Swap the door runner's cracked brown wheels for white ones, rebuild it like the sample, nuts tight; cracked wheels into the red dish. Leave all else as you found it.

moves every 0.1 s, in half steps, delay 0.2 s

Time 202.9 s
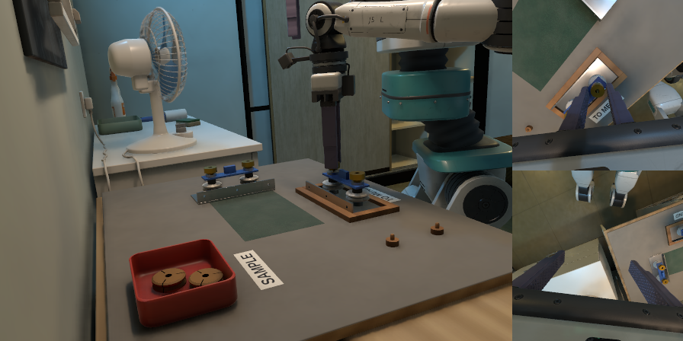C515 R524484547500600500485500401128e557429613 L531551449500600500529500596035e588493401

L500500500500390500500
L498500499500390500500
L500500500500390500500
L500500500500390500500e500498500
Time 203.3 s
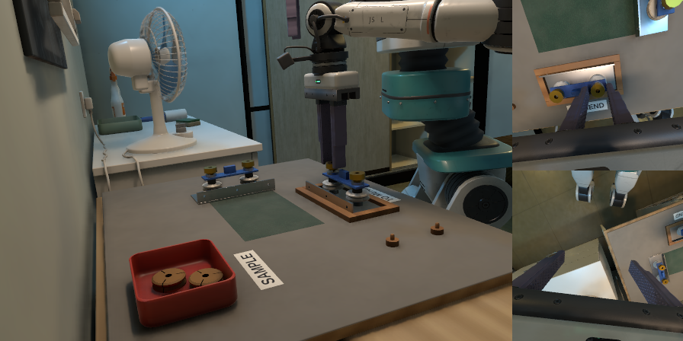C515 R524484547500600500485500401128e557429613 L531551449500600500457500590035e588493401

L500500500500392500500
L500500500500392500500
L500500500500390500500
L500500500498390499500
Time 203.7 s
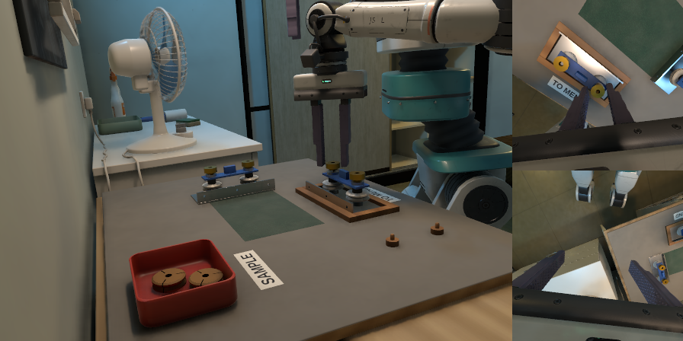C515 R524484547500600500485500401128e557430613 L531551448500600500404500529035e588493401

L500500500500390500500
L500500500500390500500e500498500
L502500501501390498500
L500498500500390500500
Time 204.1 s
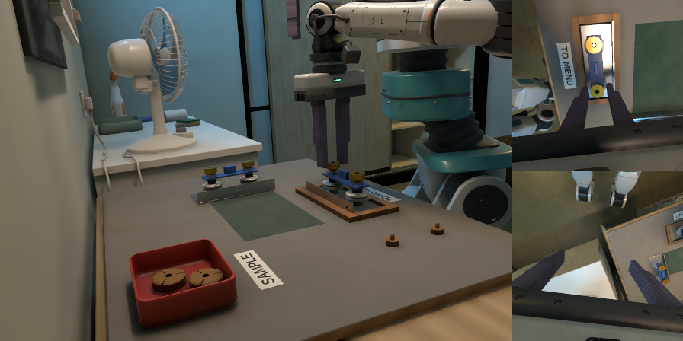C515 R524484547500600500485500401128e557430613 L531551448500600500414500448035e588495401

L500500500500390500500
L500500500500392500500
L500500500500392500500e501496498
L500500500500390500500
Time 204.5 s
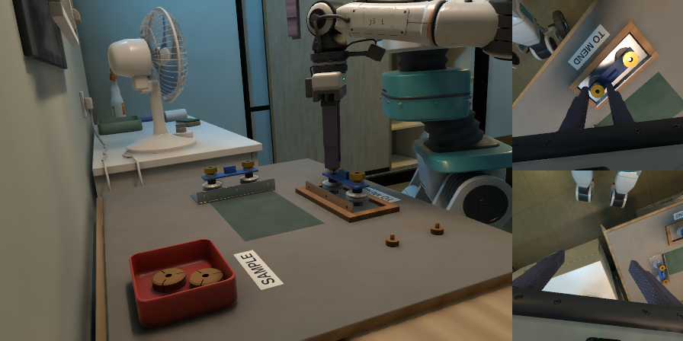C515 R524484547500600500485500401128e557430613 L531551449500600500481500402035e588495401

L500500500500390500500
L499500502502390501500
L500500500502390501500
L500500500501390498500
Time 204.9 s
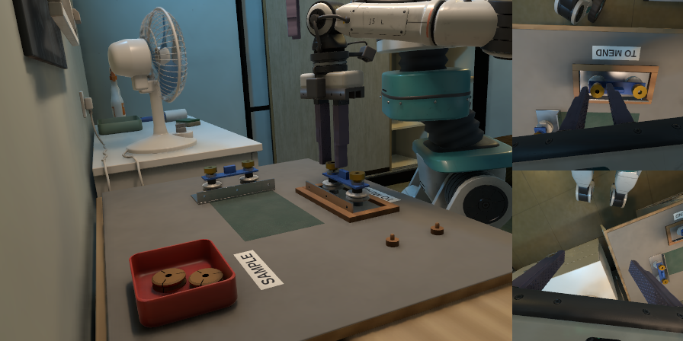C515 R524484547500600500485500401128e557429613 L531551448500600499560500420035e588495401

L500500500501390498500e498496499
L500500500500392500500
L500500500500400500500
L500498500500436500500
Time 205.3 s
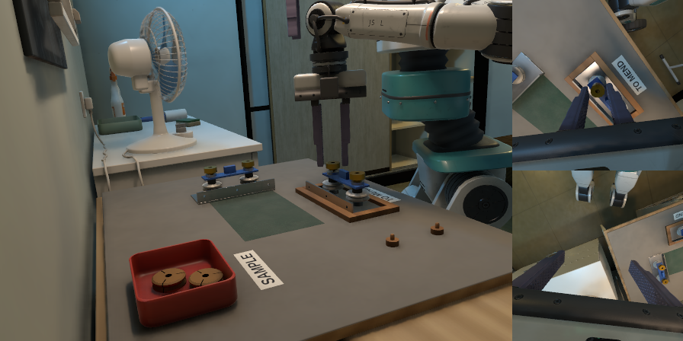C515 R524484547500600500485500401128e557430613 L531551449500600500600500492035e588496401

hold
hold
hold
L500500500500500500465
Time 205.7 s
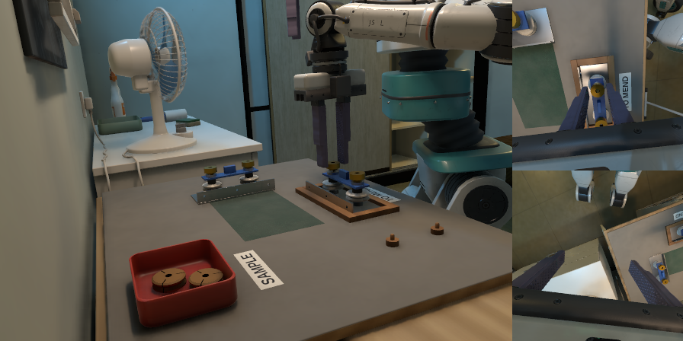C515 R524484547500600500485500401128e557430613 L531551448500600500592500539035e588496401

hold
hold
hold
hold
hold
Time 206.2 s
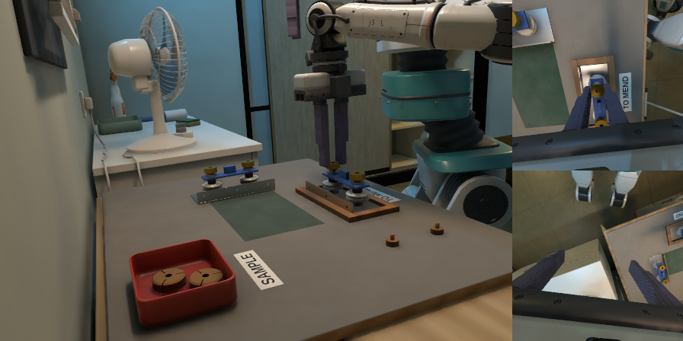C515 R524484547500600500485500401128e557430613 L531551448500600500592500539025e588496401

L500500500500526500500
L500502500500570500500
L500502500500598500500
L500502500500608500500e501492498
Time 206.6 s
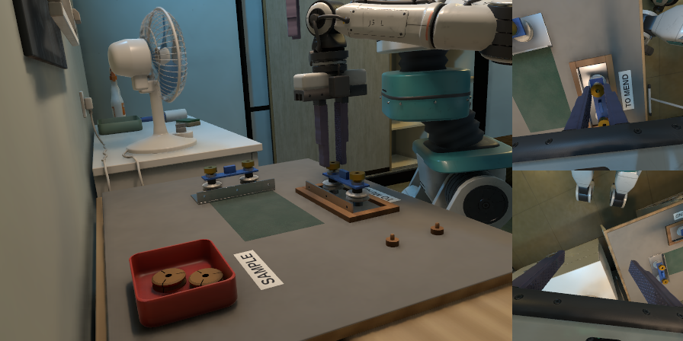C515 R524484547500600500485500401128e557430613 L531551448500600500597500525025e588496401

L500502500500610500500
L500500500500610500500
L500500500500610500500
L500500500500610500500
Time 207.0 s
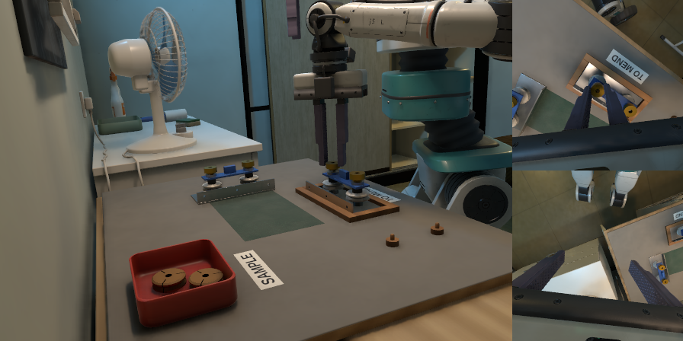C515 R524484547500600500485500401128e557429613 L531551448500600500584500446025e588495401

L500500500500610500500
L500502500500610500500e501492498
L500502500500610500500
L500502500500608500500
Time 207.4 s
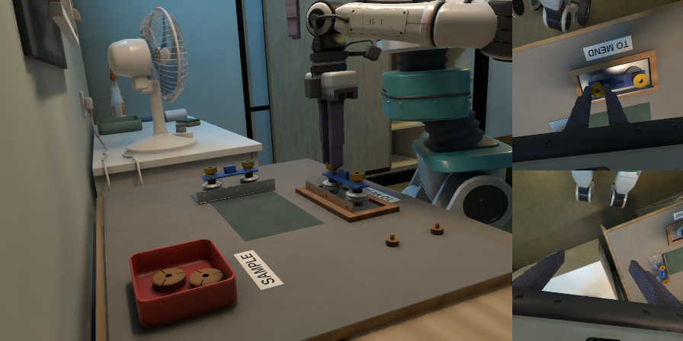C515 R524484547500600500485500401128e557430613 L531551449500600500516500401025e588495401

L500502500500608500500
L501502498500610500500
L501502498500610500500
L501502498500610500500e501494498
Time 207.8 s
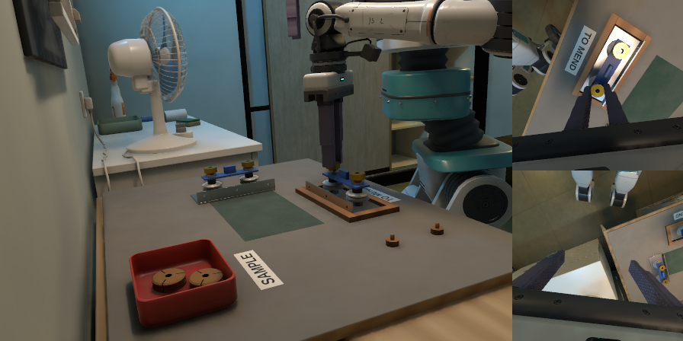C515 R524484547500600500485500401128e557429613 L531551449500600500438500421025e588494401

L500502500500610500500
L500500500500610500500
L501500498500610500500
L501500498500610500500
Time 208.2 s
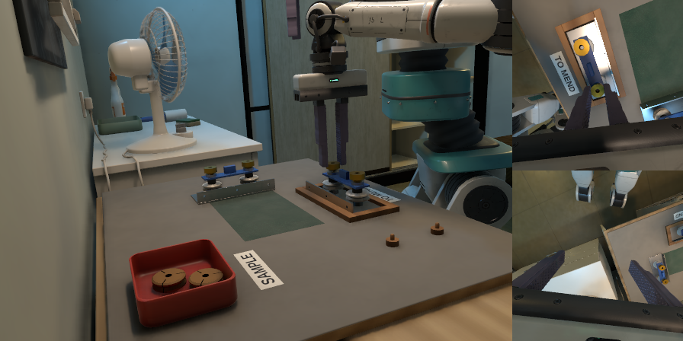C515 R524484547500600500485500401128e557430613 L531551449500600500400500493025e588493401

L500502500500610500500
L500502500500610500500e501492498
L500502500500610500500
L500502500500608500500
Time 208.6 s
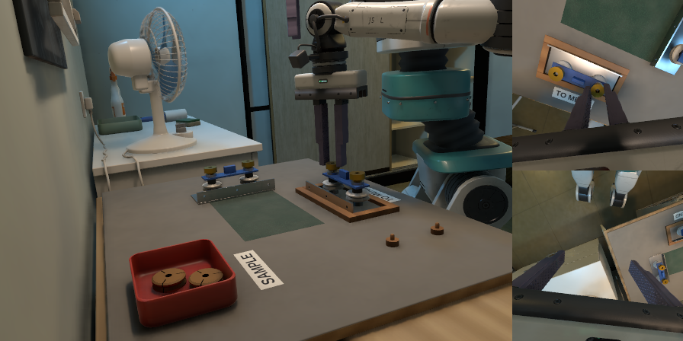C515 R524484547500600500485500401128e557430613 L531551449500600500428500570025e588493401

L500502500500608500500
L500502500500610500500
L500502500500586500500
L500500500500540500500
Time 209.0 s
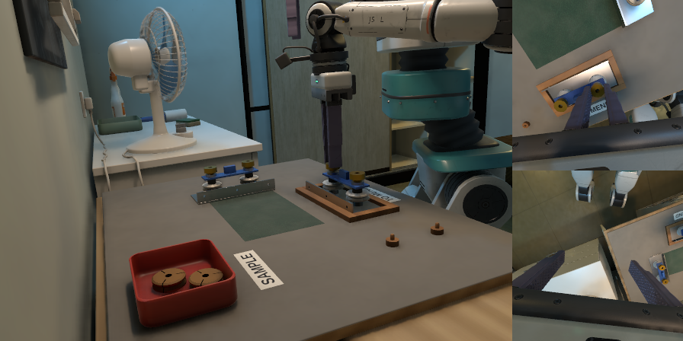C515 R524484547500600500485500401128e557429613 L531551449500600500503500600025e588493401

L500500500500510500500
hold
hold
L500500500500500500510
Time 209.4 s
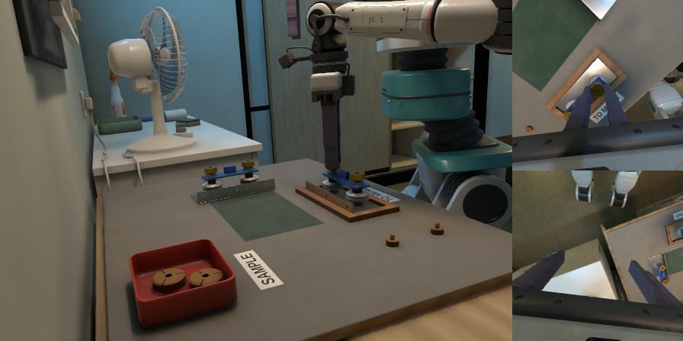C515 R524484547500600500485500401128e557429613 L531551449500600500531500595025e588493401

hold
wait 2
L500500500500476500500
L500500500500434500500e501496498
L500500500500406500500
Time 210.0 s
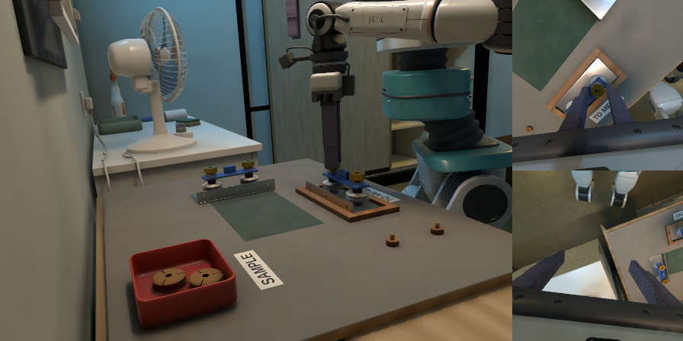C515 R524484547500600500485500401128e557429613 L531551449500600500531500595035e588493401

L500500500500400500500
L498500499500398500500
L500500500500396500500
L500500500500396500500e500498500
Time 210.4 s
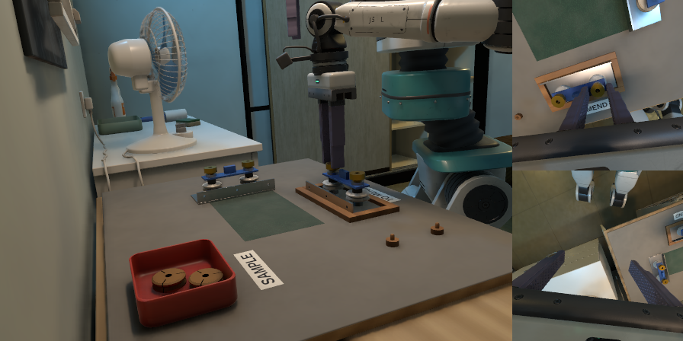C515 R524484547500600500485500401128e557429613 L531551449500600500471500596035e588493401

L500500500500398500500
L500500500500398500500
L500500500500398500500
L500500500500398500500
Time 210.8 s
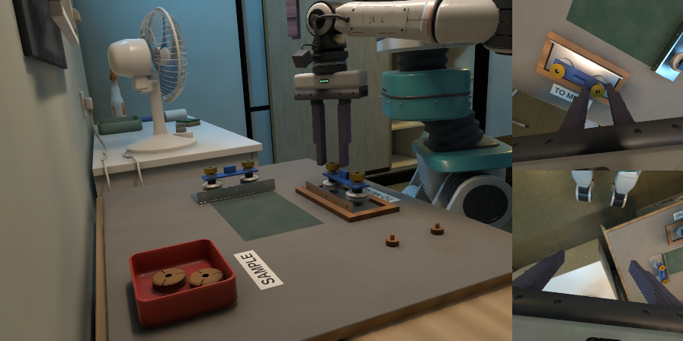C515 R524484547500600500485500401128e557429613 L531551448500600500412500547035e588493401

L500500500500396500500
L500500500500396500500e497494500
L500500500500398500500
L502500501501398498500
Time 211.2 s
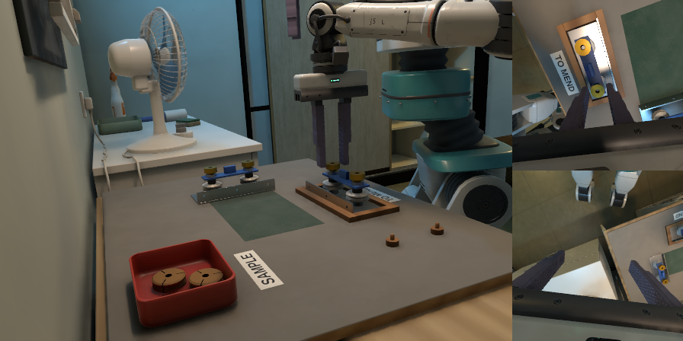C515 R524484547500600500485500401128e557429613 L531551448500600500404500470035e588495401

L500500500501396498500
L500500500500396500500
L500500500500398500500
L500500500500398500500e497496500
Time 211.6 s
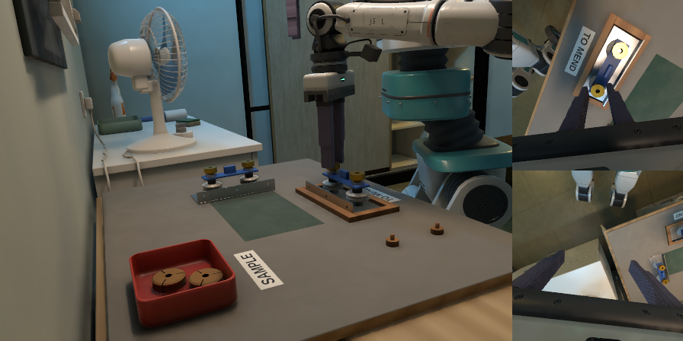C515 R524484547500600500485500401128e557429613 L531551449500600500454500411035e588495401

L500500500500398500500
L500500500500398500500
L500500500500396500500
L500500500500396500500e501498498
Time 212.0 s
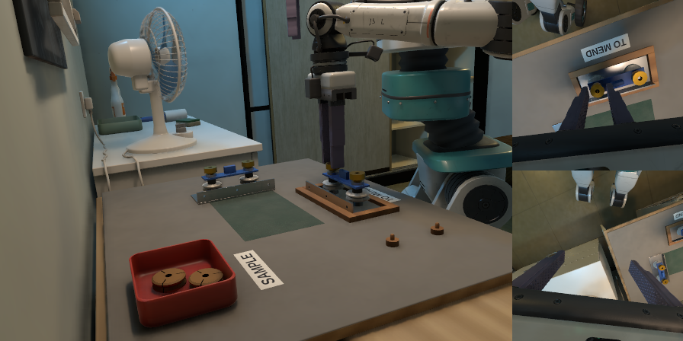C515 R524484547500600500485500401128e557429613 L531551449500600500529500404035e588495401

L500500500500398500500
L500500500500422500500
L500500500502462501500
hold
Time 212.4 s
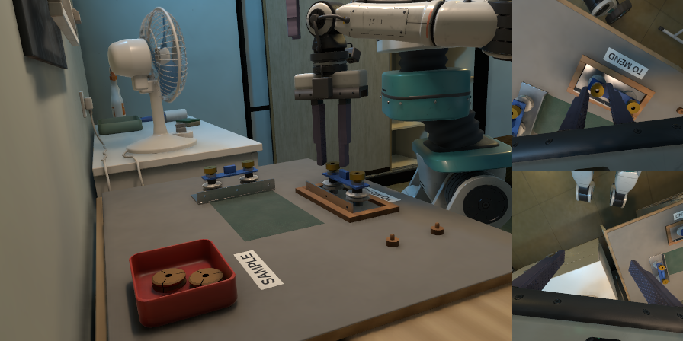C515 R524484547500600500485500401128e557429613 L531551448500600499588500453035e588495401

hold
L500500500500500500465
hold
hold
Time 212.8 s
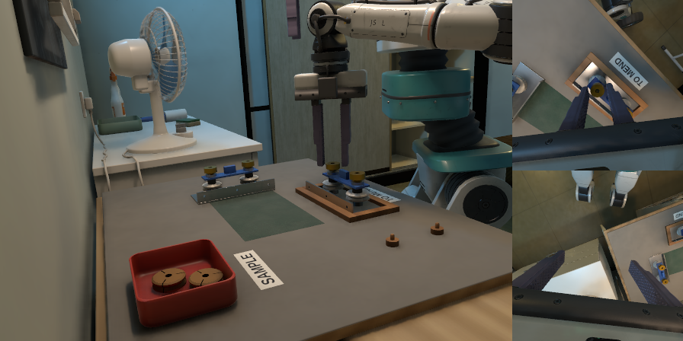C515 R524484547500600500485500401128e557429613 L531551448499600500595501469035e588496401

hold
L500500500
hold
L500500500500508500500
L500500500500546500500
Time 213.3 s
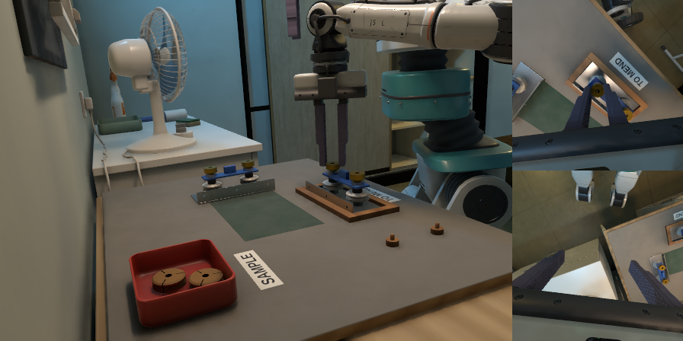C515 R524484547500600500485500401128e557429613 L531551449500600500595500469025e588496401

L500500500500584500500
L500500500498600499500
L500500500498604499500
L500500500500606500500e501492498
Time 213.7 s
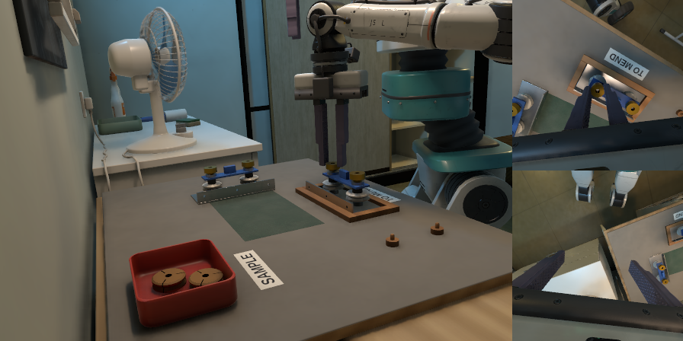C515 R524484547500600500485500401128e557429613 L531551449500600500580501439025e588496401

L500500500500606500500
L500500500500604500500
L500500500500604500500
L500500500500606500500
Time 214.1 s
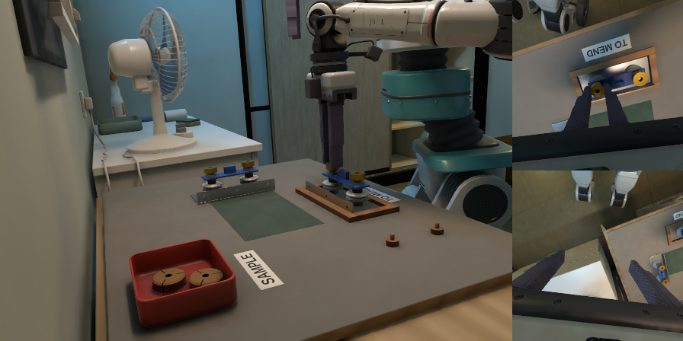C515 R524484547500600500485500401128e557429613 L531551449500600500512500401025e588495401

L500500500500606500500
L500500500499604502500e501494498
L500500500499604502500
L500500500500606500500
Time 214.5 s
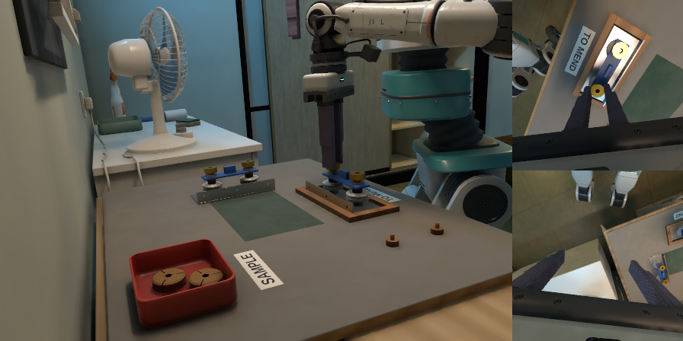C515 R524484547500600500485500401128e557429613 L531551449500600500437500422025e588495401

L500500500500606500500
L500500500500604500500
L500500500500604500500
L500500500500606500500e501498498
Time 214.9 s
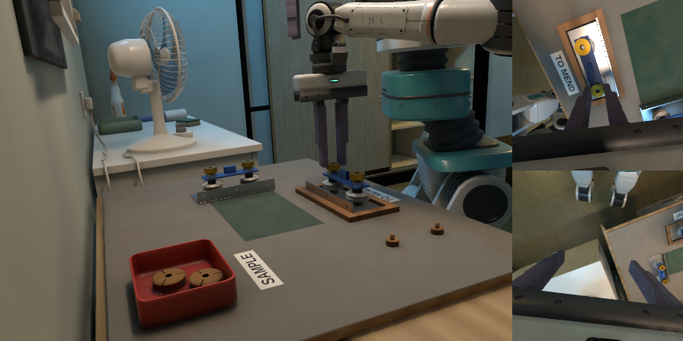C515 R524484547500600500485500401128e557429613 L531551449500600500400500491025e588494401

L500500500500606500500
L500500500500604500500e501496498
L500500500502604501500
L500500500500606500500
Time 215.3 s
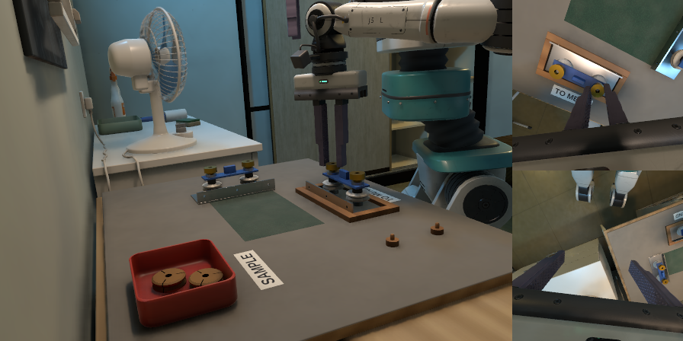C515 R524484547500600500485500401128e557429613 L531551449501600500424501565025e588493401

L500500500500606500500
L500500500502604501500e502496501
L500500500500598500500
L500500500500560500500
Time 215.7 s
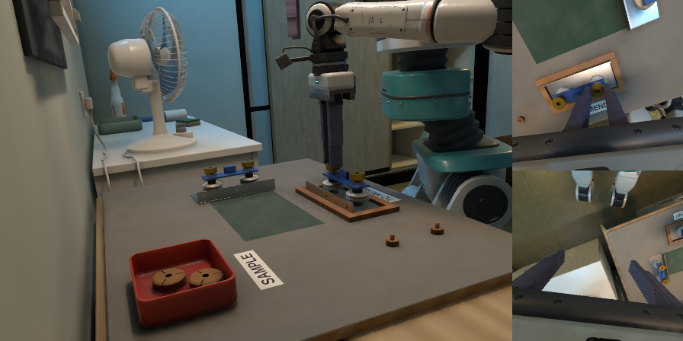C515 R524484547500600500485500401128e557429613 L531551449500600500494500600025e588493401

L500500500500520500500
L500500500500504500500
hold
hold
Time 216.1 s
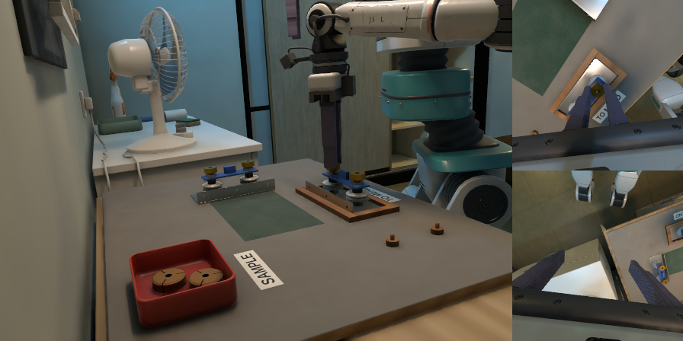C515 R524484547500600500485500401128e557429613 L531551449500600500539500592025e588492400

L500500500500500500510
hold
hold
hold
L500500500500492500500
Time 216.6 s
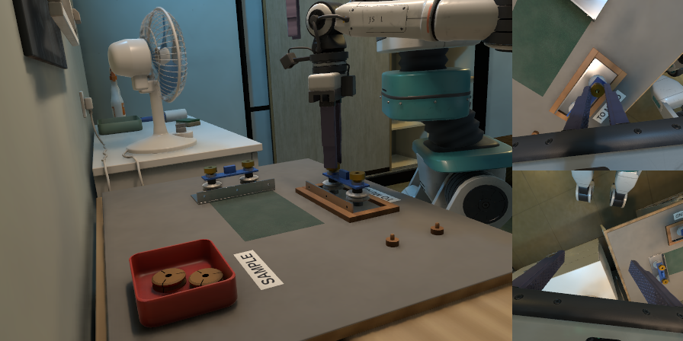C515 R524484547500600500485500401128e557429613 L531551449500600500540500592035e588492400

L500500500500456500500
L500500500500418500500
L500500500500400500500
L500500500500398500500
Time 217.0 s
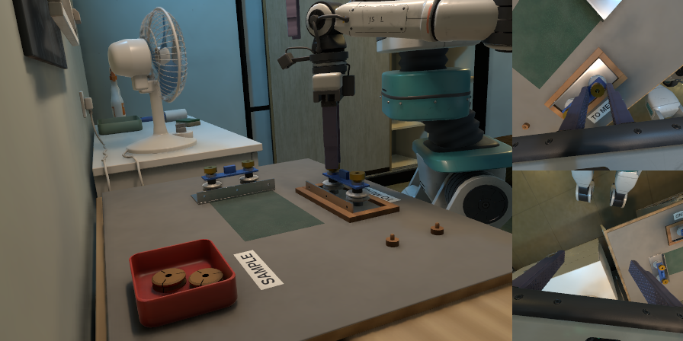C515 R524484547500600500485500401128e557429613 L531551449500600500518500598035e588492400

L500500500500398500500
L500500500500396500500e504500498
L500500500500396500500
L500500500500398500500
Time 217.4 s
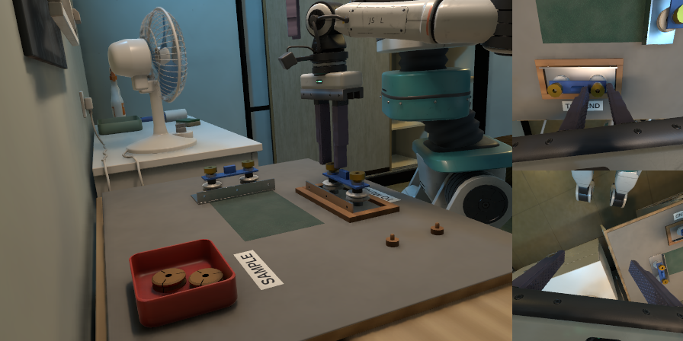C515 R524484547500600500485500401128e557429613 L531551449500600500443500582035e588493401

L500500500500398500500
L500500500500396500500
L500500500500396500500e501494498
L500500500500398500500
